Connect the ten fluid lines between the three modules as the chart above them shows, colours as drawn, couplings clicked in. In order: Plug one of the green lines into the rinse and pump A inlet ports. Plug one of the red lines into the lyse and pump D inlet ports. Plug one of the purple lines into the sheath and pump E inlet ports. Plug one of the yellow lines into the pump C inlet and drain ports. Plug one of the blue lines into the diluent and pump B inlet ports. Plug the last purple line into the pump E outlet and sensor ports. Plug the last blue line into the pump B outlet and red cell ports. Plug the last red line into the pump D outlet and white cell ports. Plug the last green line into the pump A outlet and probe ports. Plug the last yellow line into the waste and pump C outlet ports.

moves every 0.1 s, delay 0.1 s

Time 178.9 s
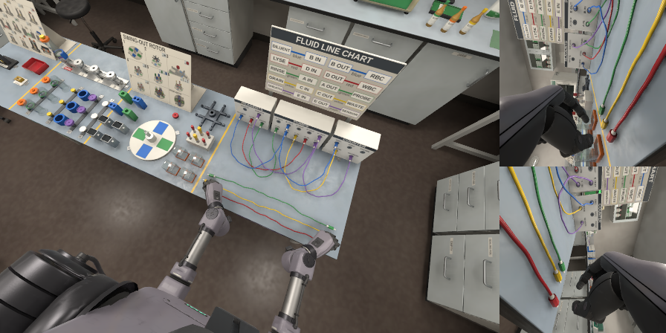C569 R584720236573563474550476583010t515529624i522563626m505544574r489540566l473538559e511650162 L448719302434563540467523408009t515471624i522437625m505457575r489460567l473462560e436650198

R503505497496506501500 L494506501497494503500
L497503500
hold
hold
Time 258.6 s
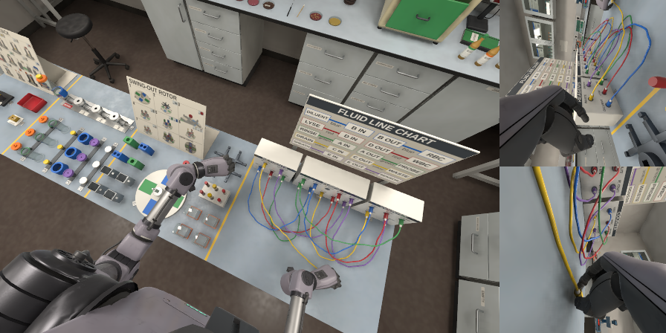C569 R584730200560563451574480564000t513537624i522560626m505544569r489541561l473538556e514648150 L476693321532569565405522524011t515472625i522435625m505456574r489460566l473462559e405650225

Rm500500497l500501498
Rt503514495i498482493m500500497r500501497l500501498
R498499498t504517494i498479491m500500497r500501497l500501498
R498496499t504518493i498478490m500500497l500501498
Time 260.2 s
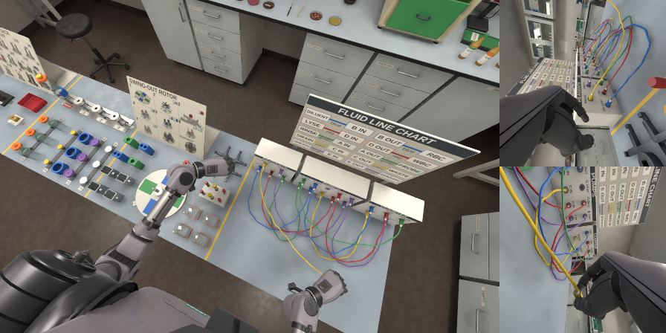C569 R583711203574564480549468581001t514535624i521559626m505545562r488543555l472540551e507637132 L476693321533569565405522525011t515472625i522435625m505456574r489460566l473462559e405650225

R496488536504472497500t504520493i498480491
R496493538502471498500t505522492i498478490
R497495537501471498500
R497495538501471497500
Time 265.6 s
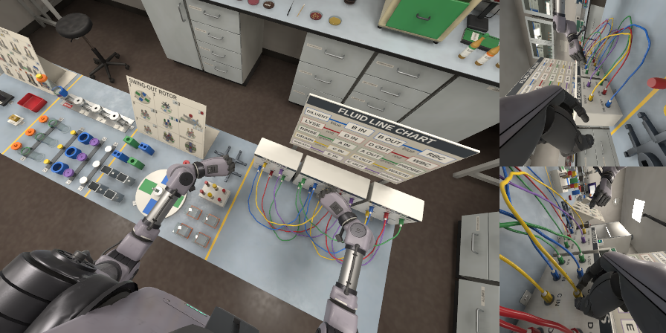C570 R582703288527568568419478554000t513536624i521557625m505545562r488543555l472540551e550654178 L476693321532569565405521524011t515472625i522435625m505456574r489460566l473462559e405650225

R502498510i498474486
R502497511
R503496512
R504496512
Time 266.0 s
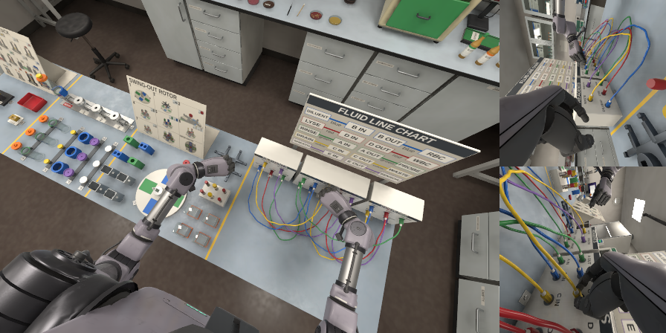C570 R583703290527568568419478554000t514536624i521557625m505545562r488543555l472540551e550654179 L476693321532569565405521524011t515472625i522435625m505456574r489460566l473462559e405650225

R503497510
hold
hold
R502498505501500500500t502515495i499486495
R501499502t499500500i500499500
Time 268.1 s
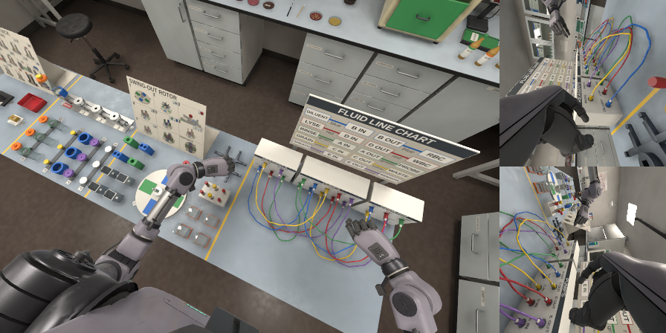C569 R591670253527568568419478554028t515517624i523576625m505544574r489540566l473537559e585621131 L476693321533569565405522525011t515472625i522435625m505456574r489460566l473462559e405650225

hold
hold
hold
hold
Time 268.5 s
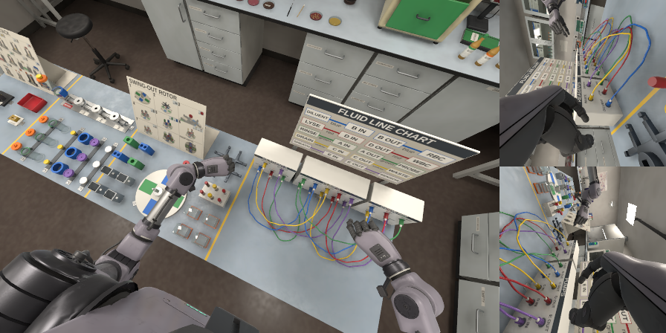C569 R592670252527568568419478554028t515517624i523576625m505544574r489540566l473537559e586620130 L476693321532569565405522524011t515472625i522435625m505456574r489460566l473462559e405650225

hold
hold
hold
hold
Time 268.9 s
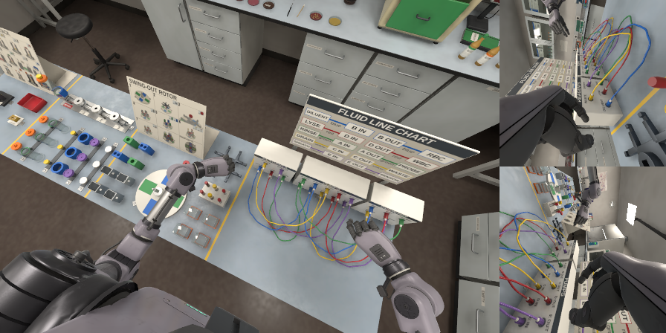C569 R592670252527568568419478554028t515517624i523576625m505544574r489540566l473537559e586620130 L476693321532569565405521524011t515472625i522435625m505456574r489460566l473462559e405650225

hold
hold
hold
hold
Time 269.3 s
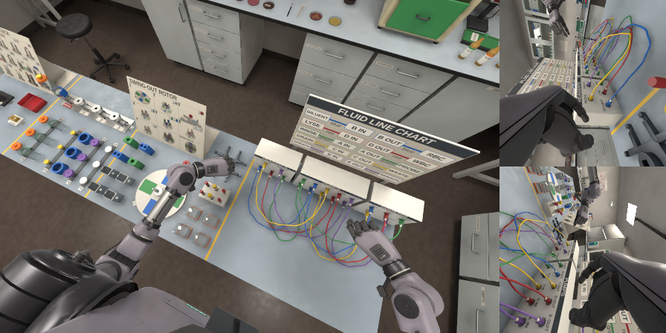C569 R592670252527568568419478554028t515517624i523576625m505544574r489540566l473537559e586620130 L476693321532569565405521524011t515472625i522435625m505456574r489460566l473462559e405650225

done
